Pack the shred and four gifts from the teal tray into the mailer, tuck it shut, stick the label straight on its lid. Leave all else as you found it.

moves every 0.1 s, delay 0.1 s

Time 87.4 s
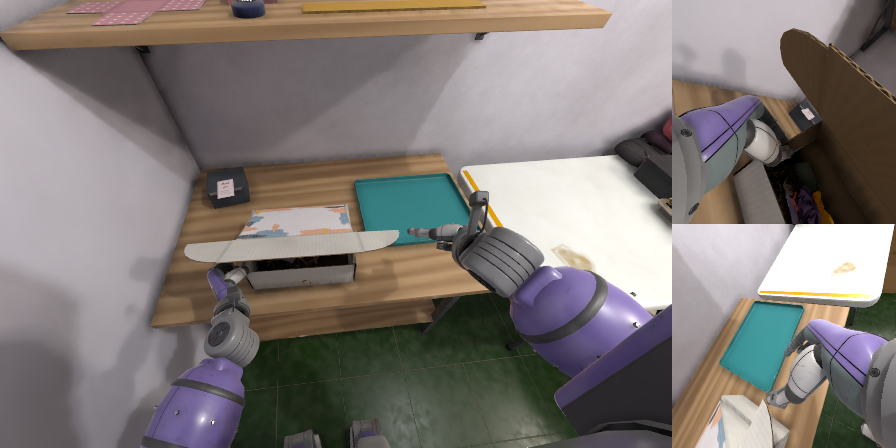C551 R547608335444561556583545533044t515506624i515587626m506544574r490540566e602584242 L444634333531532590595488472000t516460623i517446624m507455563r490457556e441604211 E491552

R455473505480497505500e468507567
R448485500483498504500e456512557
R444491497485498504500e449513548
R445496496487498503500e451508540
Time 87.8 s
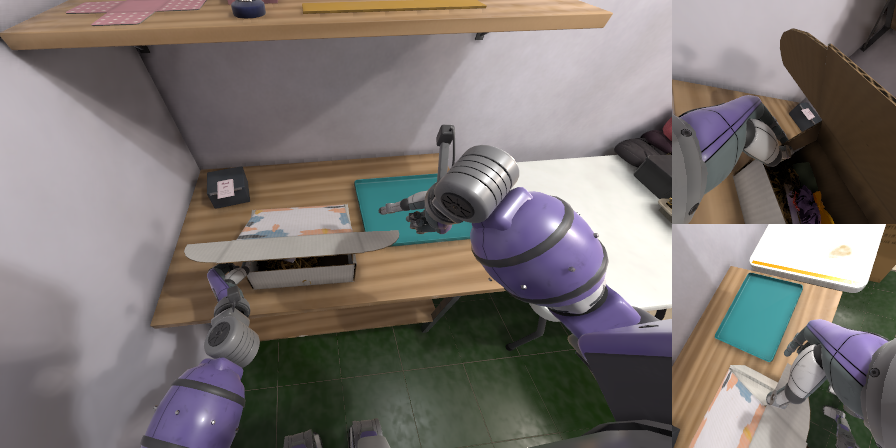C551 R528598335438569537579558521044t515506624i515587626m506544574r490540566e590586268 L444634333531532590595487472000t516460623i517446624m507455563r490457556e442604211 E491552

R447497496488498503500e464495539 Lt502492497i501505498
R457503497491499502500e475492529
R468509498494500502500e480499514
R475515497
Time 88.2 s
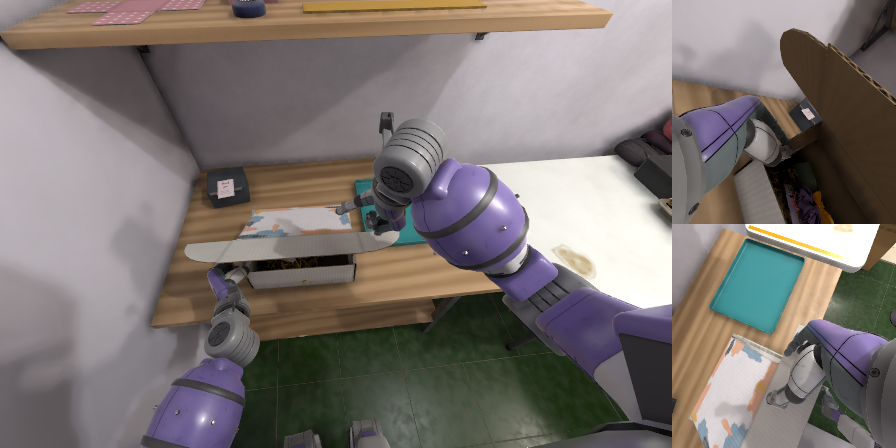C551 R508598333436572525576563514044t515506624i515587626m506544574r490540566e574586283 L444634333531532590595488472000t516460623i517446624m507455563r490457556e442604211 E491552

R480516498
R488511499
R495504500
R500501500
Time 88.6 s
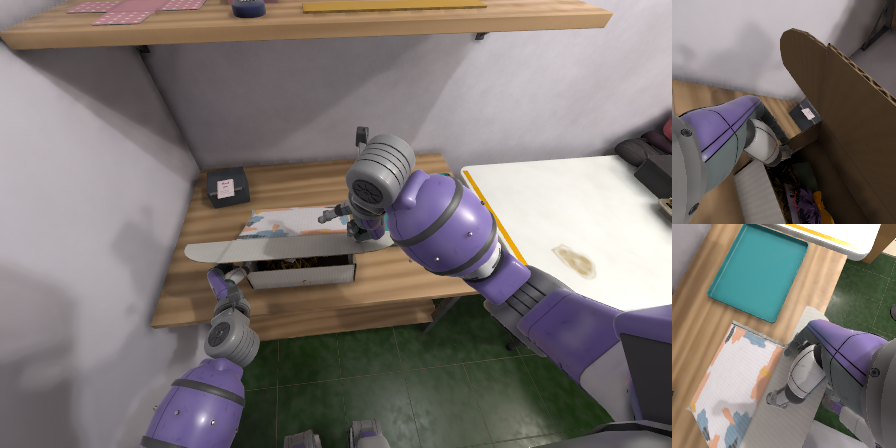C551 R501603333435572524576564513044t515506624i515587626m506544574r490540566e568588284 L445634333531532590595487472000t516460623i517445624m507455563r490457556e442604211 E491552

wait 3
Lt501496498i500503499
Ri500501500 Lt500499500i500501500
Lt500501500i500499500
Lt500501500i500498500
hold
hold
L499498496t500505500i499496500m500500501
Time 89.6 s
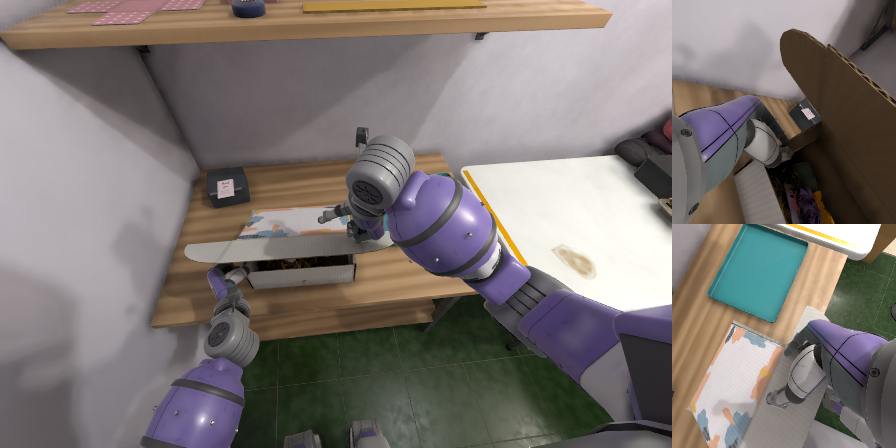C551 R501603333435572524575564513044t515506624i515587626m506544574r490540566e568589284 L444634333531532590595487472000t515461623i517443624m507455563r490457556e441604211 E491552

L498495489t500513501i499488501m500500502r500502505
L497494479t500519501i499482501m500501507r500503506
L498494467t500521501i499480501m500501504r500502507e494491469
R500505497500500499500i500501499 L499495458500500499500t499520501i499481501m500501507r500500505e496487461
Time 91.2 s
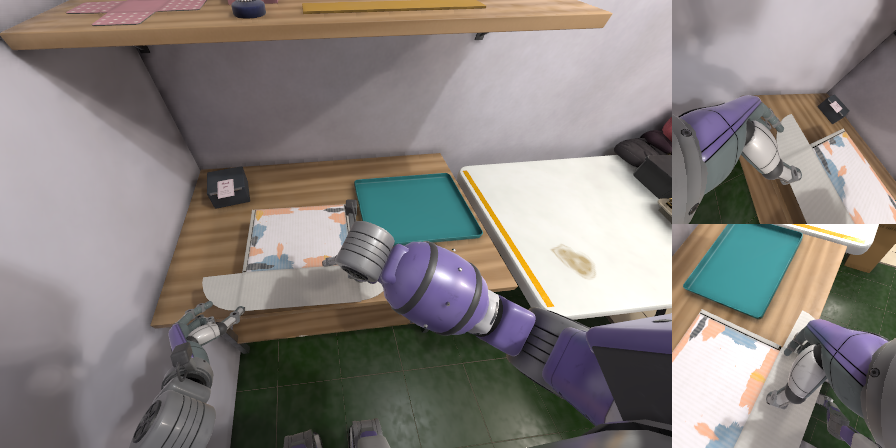C551 R504629324442576530582555517045t515506624i515588626m506544574r490540566e574594271 L442627299535551579593473476044t515494624i515413625m507457574r490460566e430590182 E491552

R533501497500500497500 L492500518482501495500e472509542
R532501497500500497500 L492501518482501495500e477509543
R530501498500500497500 L492502518482501495500e483508544
R524502498500500497500 L491503519481501495500
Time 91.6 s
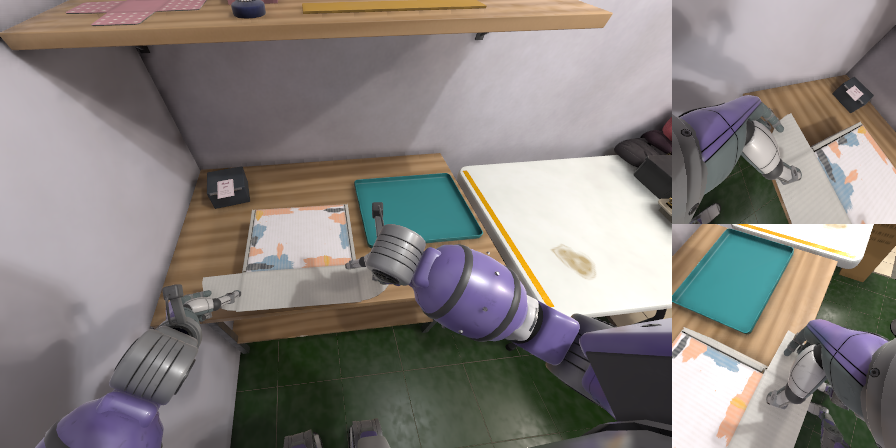C551 R518629322446579530584551517045t515506624i515587626m506544574r490540566e584591267 L438628307540567563591462483044t515494624i515413625m507457574r490460566e419594199 E491552

R512500499 L491502518482501495500
L492503517483501495500
L493502515485501496500e493500539
L495501511488501497500e490496531
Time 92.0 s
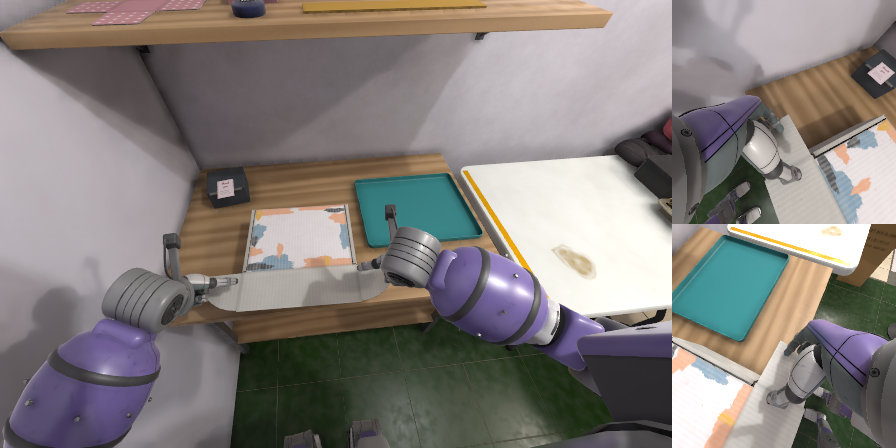C551 R522630322447580530585550518045t515506624i515587626m506544574r490540566e589588265 L435629313546577544588452493044t515494624i515413625m507457574r490460566e415597217 E491552

L497501505
hold
hold
hold
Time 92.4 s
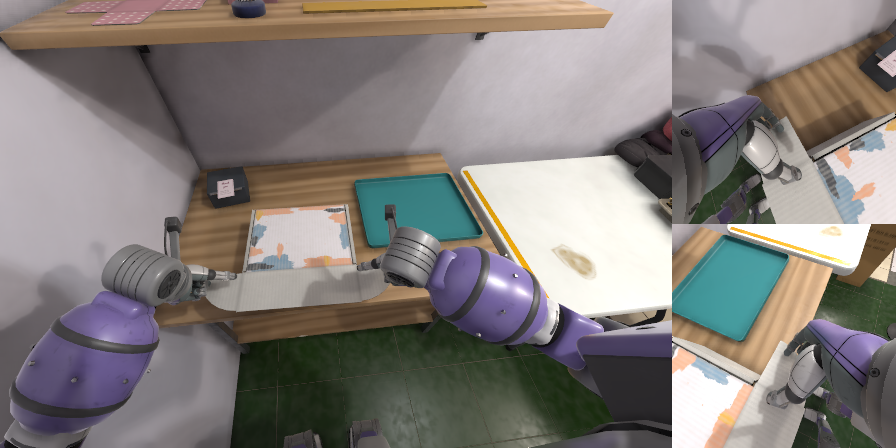C551 R522630322447580530585550517045t515506624i515587626m506544574r490540566e589588265 L434630315547580538587450496044t515494624i515413625m507457574r490460566e412596225 E491552

R500511500500500505500 L500511500500500496500
R500522500499500510500e511497488 L500522500501500491500
R499527499498500514500e514496485 L502527499501500486500
R497525499499500517500e512496484 L504524500502500483500
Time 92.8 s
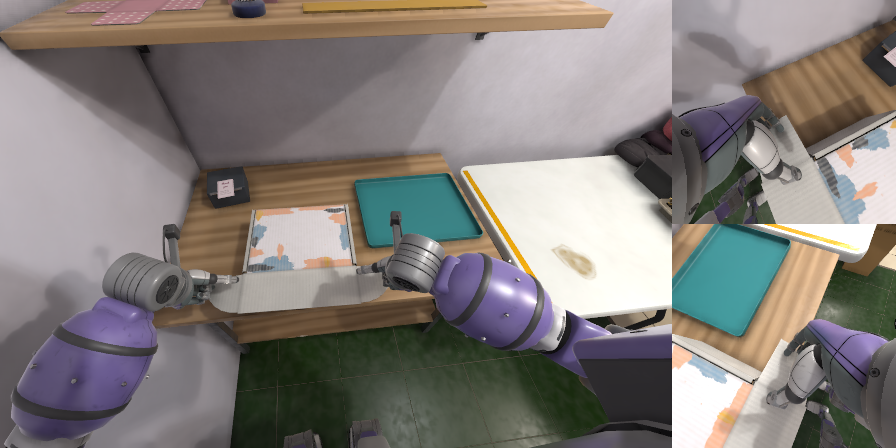C551 R522635322440575529580557517044t515506624i515587626m506544574r490540566e591588263 L434635315554575538582443496044t515494624i515413625m507457574r490460566e413596223 E491552

R493523499499500519500 L507523501502500481500
R489521499499500519500 L511521501502500481500
R486516499499500517500i499500499 L514516501501500483500i500500501
R485512498499500516500 L515512501501500485500
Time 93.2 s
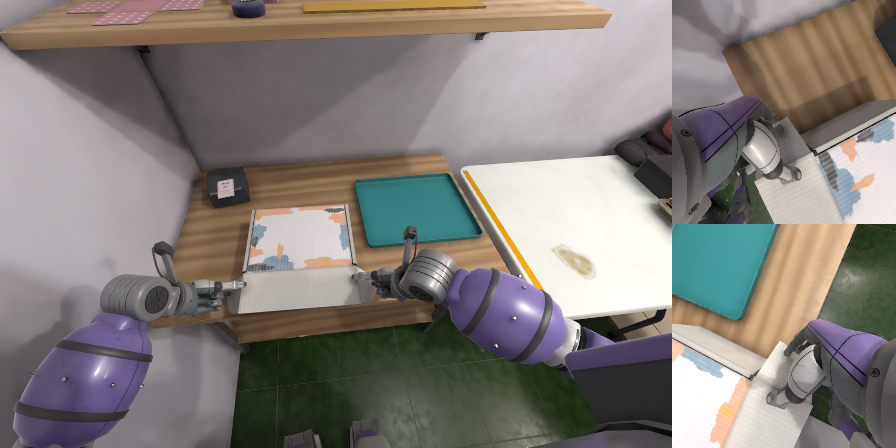C551 R517644322423557528562577516044t515506624i515587626m506544574r490540566e594587256 L439644316572557540564423494044t515494624i515413625m507457574r490460566e415597219 E491552

R485507499499500513500 L516507501502500488500
R486503498500500509500 L514503500502500491500
R491501499500500505500 L509501500
R497500499500500502500
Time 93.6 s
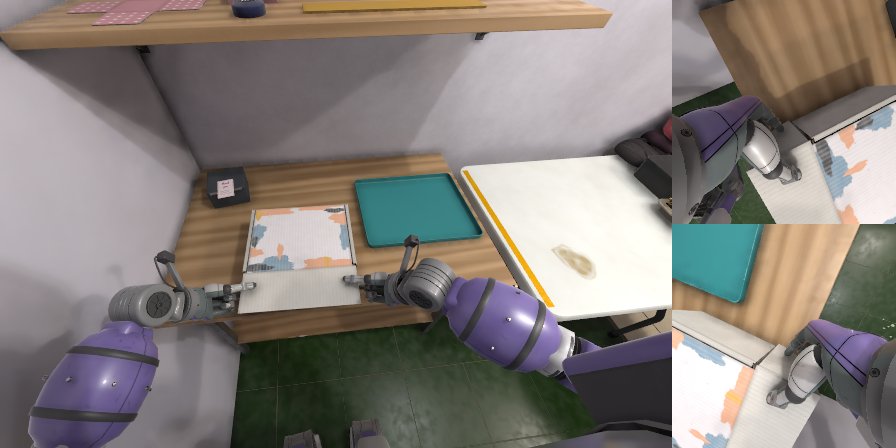C551 R511646321414544528549586515045t515506624i514588625m506544574r490540566e593589254 L445646316580544541551414492044t515494624i515412626m507457574r490460566e418598219 E491552

hold
R500500500i501499501 Li500500499
hold
R499501500500500502500 L500501500500501499500
R499503500500500504500 L500502500i500501500
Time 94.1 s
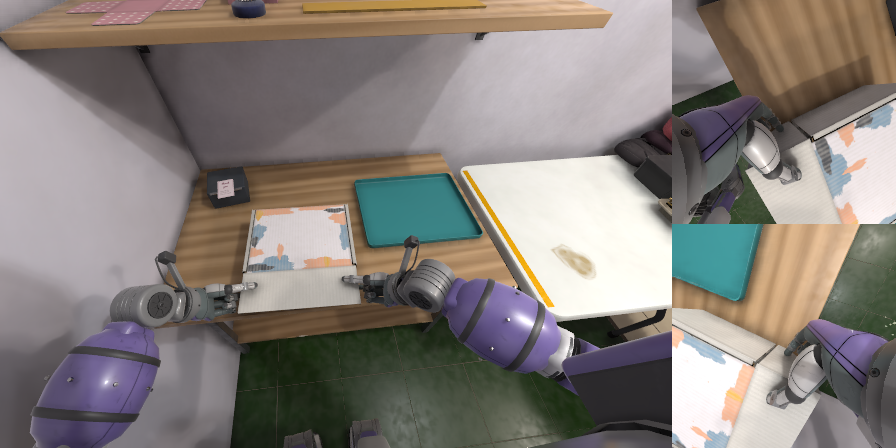C551 R511646321414543528548586515045t515506624i515588625m506544574r490540566e593589253 L445646316580544541551414492045t515494624i515412625m507457574r490460566e418599219 E491552

R500505500i500499500 L500504500
R500506500 L500506500
R500506500 L500506500
R500506500 L500505500500500499500
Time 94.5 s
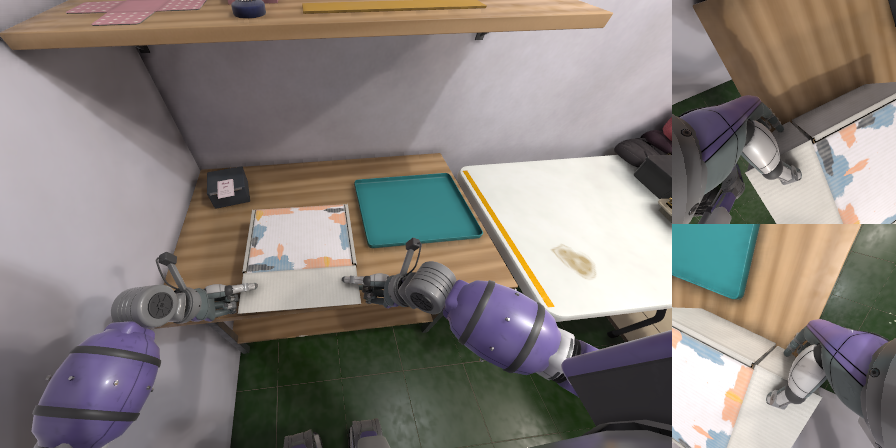C551 R511648321413540528545588515045t515506624i515587626m506544574r490540566e593589253 L445647316581543540550414492044t515494624i515413625m507457574r490460566e418599219 E491552

L501504500500500497500
L501503500500499496500
Rt499504501 L501503500500499496500
L502502500500500496500t499497500i500500501
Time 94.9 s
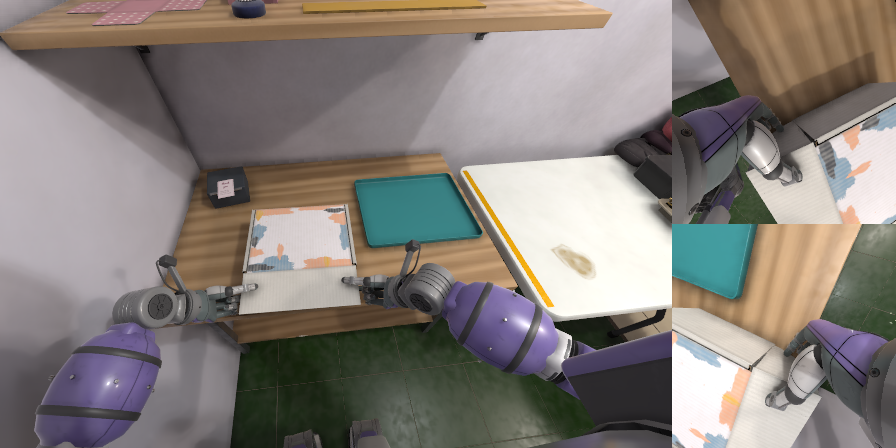C551 R511649321412540528545588515047t516504624i515587626m506544574r490540566e593590253 L445649316582540540547412492046t515496624i515413625m507457574r490460566e419599219 E491552

Rt499505500 Lt499496500
Rt499507500i500496500 L501501500500500501500
Rt500508500i500493500m500500498r500501498 L500500500500500504500t500494500i500505500
Rm500500497 L500499500500500506500t500492501i500507500m500500498r500500498
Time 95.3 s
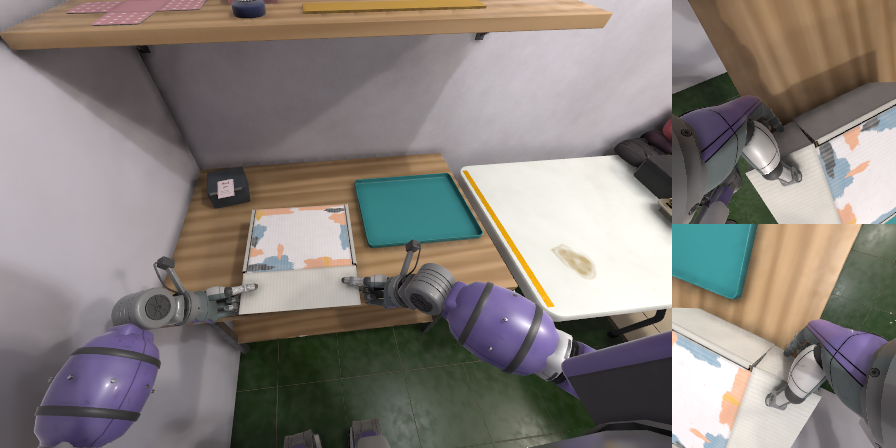C551 R511649321412540528545588515046t516504624i515586626m506544574r490540566e593590253 L446649316583538541545411492046t515496624i515413626m507457574r490460566e419599219 E491552

R499501500500500500500m500500497r500500497 L500499500499500505500m500500497
R499502500500500501500m500500497r500500497 L500500500499500503500t500492500i500505499r500500497
Rm500500497r500500497 Lm500500497r500499498
R499502500499500502500i500498500m500500497r500500497 Li501501500m500500497r500499498
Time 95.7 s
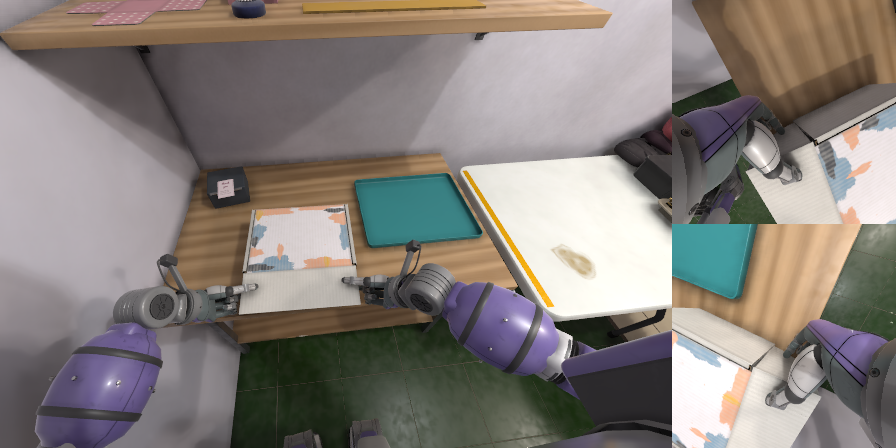C551 R511649321412539528544588516044t516504624i515583626m506544570r490540563e593590253 L445648316581543541550414492042t515495625i515419626m507456572r490460564e419599219 E491552

R498502500t499505500i500499500m500500497r500501498 Lm500500497r500499498
R498502500500500502500t500504500i500501500m500500499 Lt500494500m500500497r500500497
R498502499500500502500t500503500i500502500m500500501r500500501 Lt500495500i500498500r500500498
Ri500502500m500500502 Lt499496500i499497500
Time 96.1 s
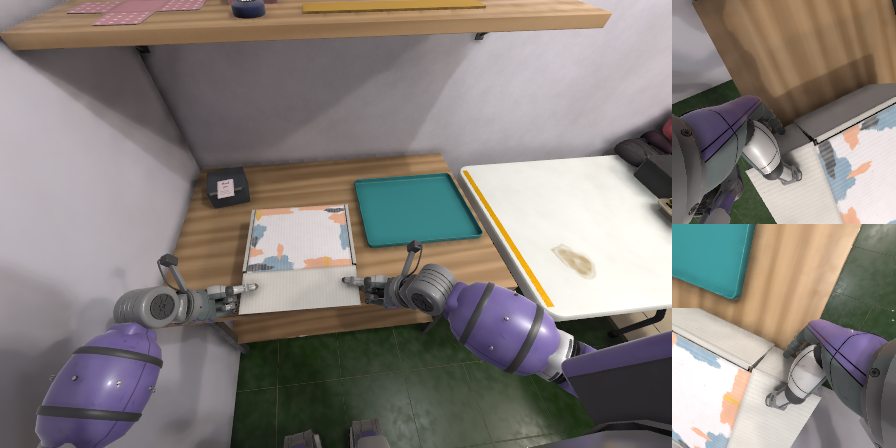C551 R511649321412537528543589515045t515504624i515583626m506544567r490541560e593589253 L445648316581543541550414492042t516495624i516419626m507456568r490459561e419599219 E491552

R498502500499499502500t500502500m500500502r500500502 Lt499497500i499496500m500500501r500500501
Rt499502500i499501500m500500502r500500502 Lt500498500m500500502r500500502
R498501500500500502500i499501500m500500502r500500502 Lt499498500i500496500m500500506r500501506
Rm500500502 Lm500500506
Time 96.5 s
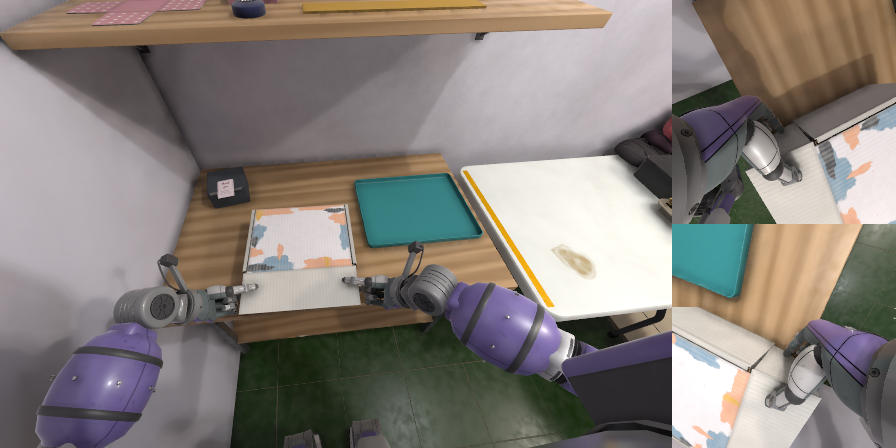C551 R511649321411536527541590515047t516503624i516585625m506544570r490541562e593589253 L445648316581543540550414492045t516495624i515415626m507456568r490459561e419599219 E491552

Ri500501500r500500502
R498501499m500500501 Lt499497501
Rt500504500i500498500 Lt499496501
R498500499500500498500t500505500i500497500m500500499r500500499 L500500500
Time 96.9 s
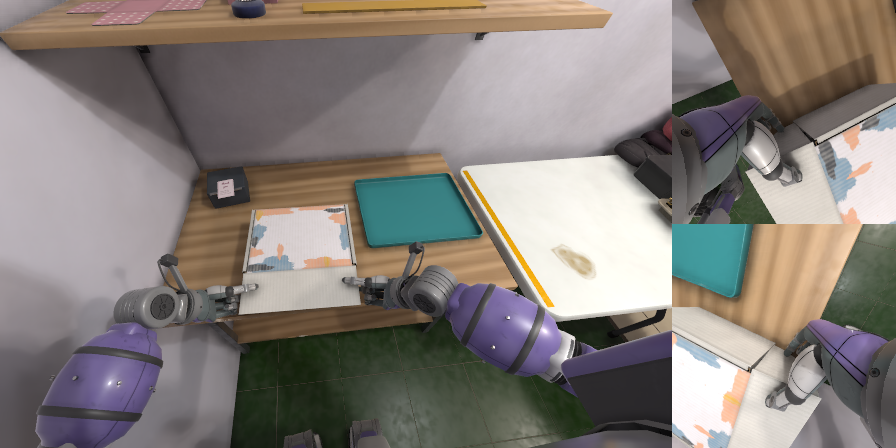C551 R511649321411535528540590515047t515503624i515586625m506544572r490541564e593589252 L445648316581543541550414492047t515496624i515413626m507456574r490460566e419599219 E491552

R499499499500500496500m500500498r500500498e500500504 Lt499495500
R499498500500500496500i500498500r500500498e500499504 L500499500
R500497500500500496500t499503500i500499500e499500502 L500499500500500501500
Rt499502501 Lt499495500
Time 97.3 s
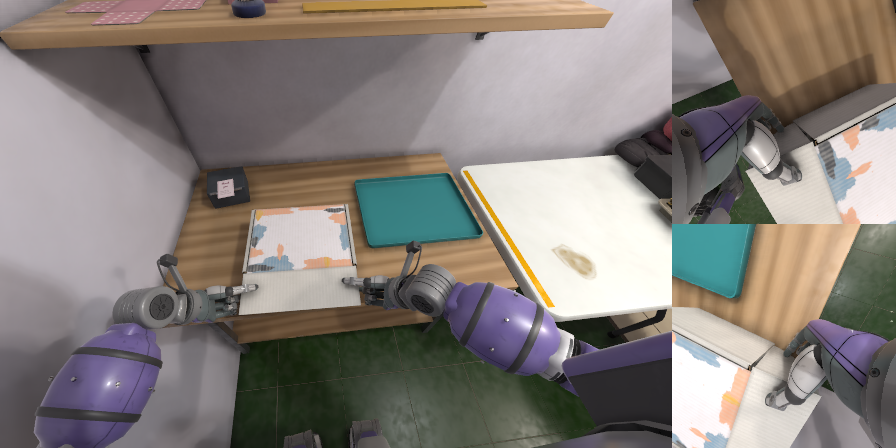C551 R511649321412539528544588515045t516504624i515585625m506544570r490541562e593589253 L445648316581543541550414492045t515494624i515413626m507456574r490460566e419599219 E491552

Ri500501500m500500501r500500501
hold
Rm500500502 L500501500
R500502500t500503500i500498500m500500501 L500502500
R500503500t500507500i500494500m500500498r500500499 L500503500t500496500i500501500
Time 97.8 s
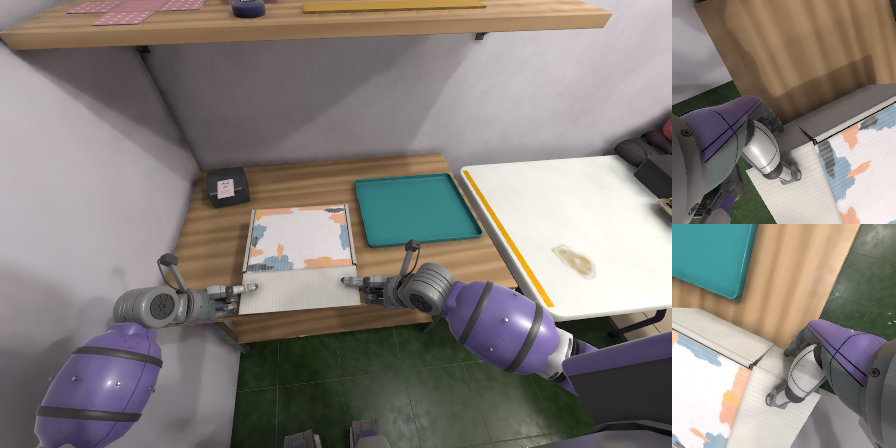C551 R511648321413540528546588515045t515505625i515586625m506543571r490541563e593589253 L445648316580544541551414492045t515494624i515412626m507456574r490460566e419599219 E491552

Rm500500497r500500497 L501503500500500499500
R499502500500500501500t500508500m500500497
Rt500506500i500499500m500500497r500501497 L501502500500500499500
R499502501500500501500t500505500m500500499r500501499 L501502500500500498500
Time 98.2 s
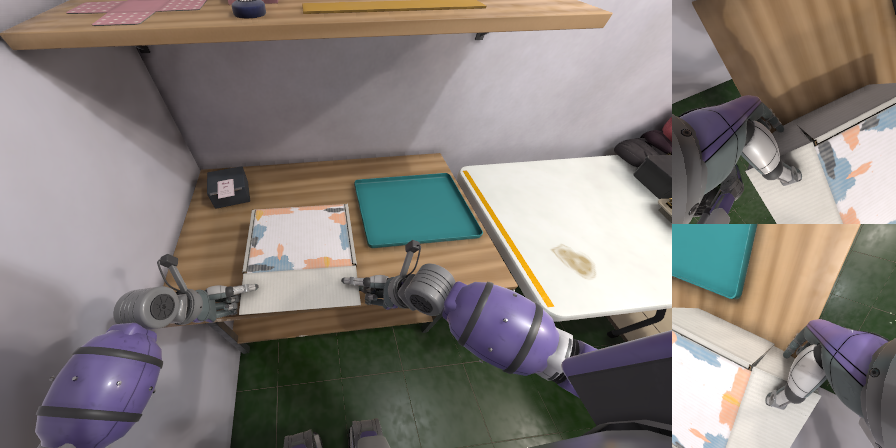C551 R511649321412539528545588516043t516505625i515582625m506544568r490541560e593589253 L445648316581543541550414492045t515495624i515413626m507456574r490460566e419599219 E491552

R499502501499500501500t500504500i500501500m500500501r500500501 Lt500494500
Rt500503500m500500502r500499502
Ri500501500m500500502r500499502
Ri500501500m500500502r500500502
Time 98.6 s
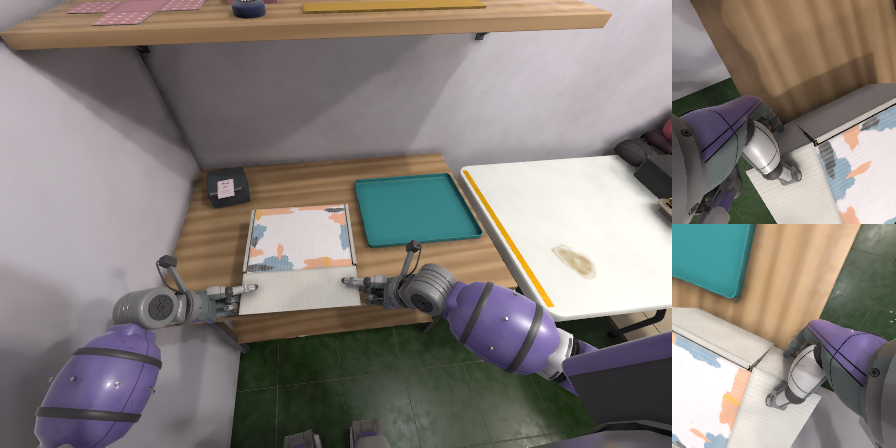C551 R511649321412539528544589515045t515504624i515583625m506544569r490541561e593589253 L445648316581542541549413492045t515495624i515413626m507456574r490460566e419599219 E491552

R499501500500500500500t500503500i500502500m500500502r500500502
R500500500500500498500m500500502 Li500500499
R500499500500500496500r500499502 Lt500493499
R500498501500500496500m500500501 L500500501t501493500
R500498501501500497500m500500501r500500501
